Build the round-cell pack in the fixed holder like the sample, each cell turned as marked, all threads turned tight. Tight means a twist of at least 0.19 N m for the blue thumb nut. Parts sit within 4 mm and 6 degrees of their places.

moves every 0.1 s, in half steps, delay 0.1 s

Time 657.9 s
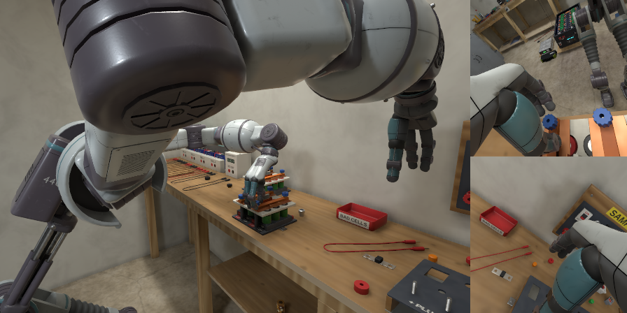C512 R594539386500600501578500562119t521486652i530630654m506630655e485490299 L517590469501600501550499586041t521473654i534412655m509411655e451540559

L500488500
L500474500
L498460501
L496446501e498470501
L492436499t500501500i500499500m500499500e499458498
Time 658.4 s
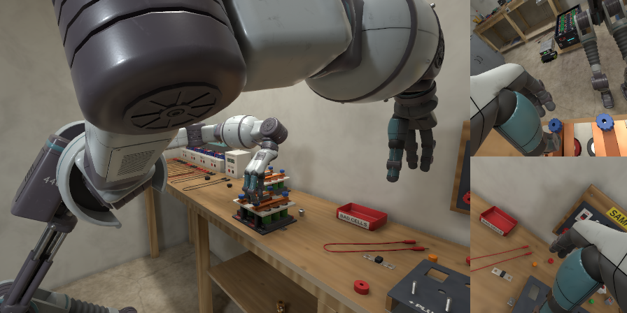C512 R594539386500600501578500562119t521486652i530630654m506630655e485490299 L517581469501600501550499586039t521472653i534412655m509412655e451536559

L481424494t500504500i500496500m500496500e494460502
L471416491t500508500i500493500m500492500e489458505
Re500502500 L460422490t500510500i500490500m500490500e488458507
L456420488t500511500i500489500m500489500e486456505
Re499492498 L465432489t500511500i500489500m500489500e488462504
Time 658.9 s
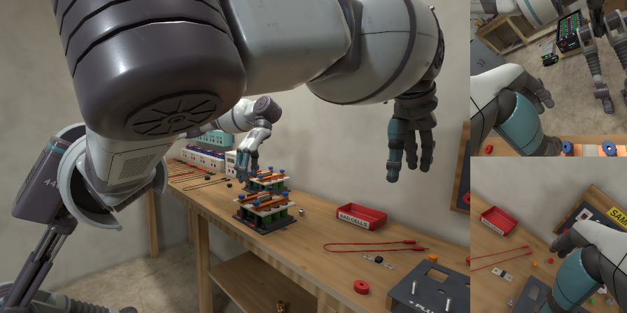C512 R594538386500600501578499562119t521486652i530630654m506630655e485490299 L509559467501600501550499586060t521482653i534401655m509401655e447524561

L475460493500500503500t501512500i500489500m500489500e491480504
Re500502500 L488478497t501512500i500489500m500489500e496488501
Lt500512500i500489500m500489500
Lt500511500i500489500m500489500
Lt500511500i500489500m500489500
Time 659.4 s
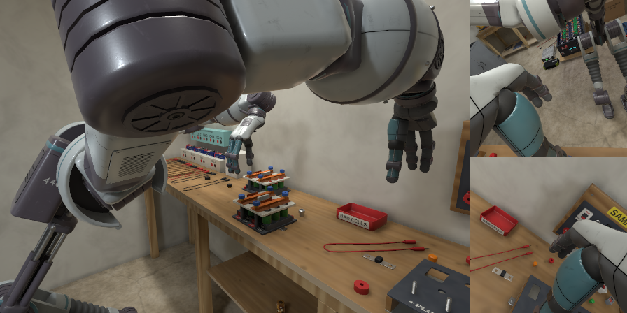C512 R594539386500600501578500562119t521486652i530630654m506630655e485490299 L505554466500600501550499586092t521499653i534385655m509386655e446521561

Lt500511499i500489499m500489499
Lt500510499i499494500m500489500
Li500494499m500493500
hold
hold
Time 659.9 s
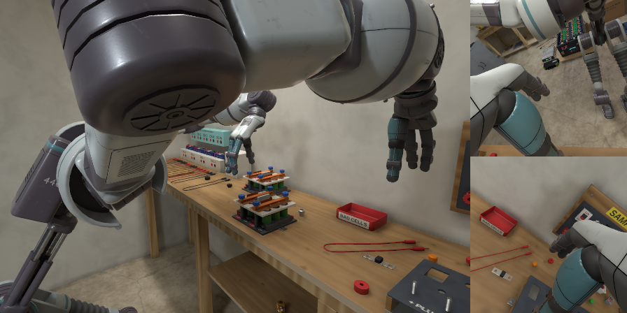C512 R594539386500600501578500562119t521486652i530630654m506630655e485490299 L505553466500600501550499586119t521514652i534371654m509370655e446521561

hold
hold
hold
hold
hold
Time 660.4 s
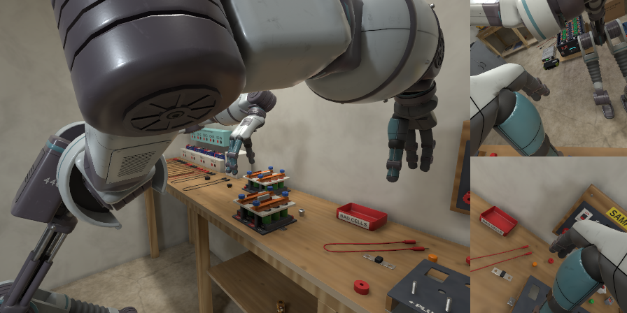C512 R594539386500600501578500562119t521486652i530630654m506630655e485490299 L505553466500600501550499586119t521514652i534372654m509370655e446521561

hold
hold
hold
hold
hold
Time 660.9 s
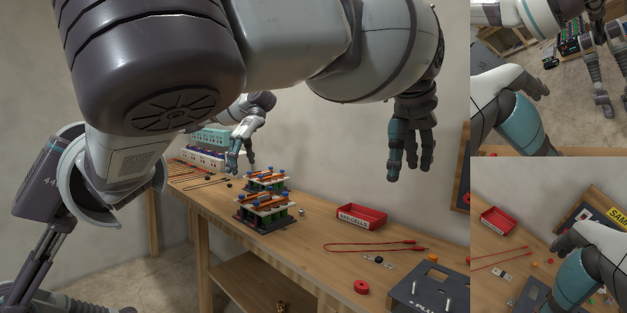C512 R594539386500600501578500562119t521486652i530630654m506630655e485490299 L505553466500600501550499586119t521514652i534372654m509370655e446521561

done
